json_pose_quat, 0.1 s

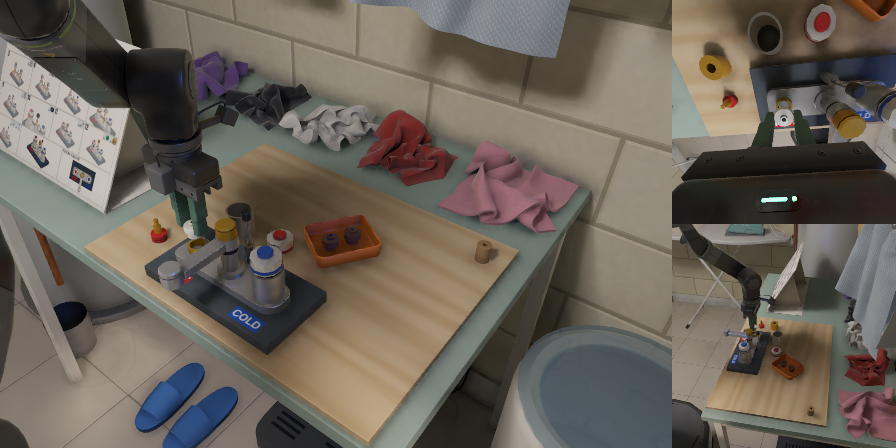R 477 316 105, 0 0 -100, 6 -100 0, 27. Base. Camera 119 -284 619, 59 52 -61, 66 -75 1
{"arm": {"position": [0.477, 0.316, 0.105], "rotation": [0.002, -1.000, -0.031, 0.000], "gripper": 0.027}, "base": [0.000, 0.000, 0.000]}

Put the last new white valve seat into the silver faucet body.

{"arm": {"position": [0.476, 0.316, 0.098], "rotation": [0.003, -1.000, -0.031, 0.000], "gripper": 0.019}}
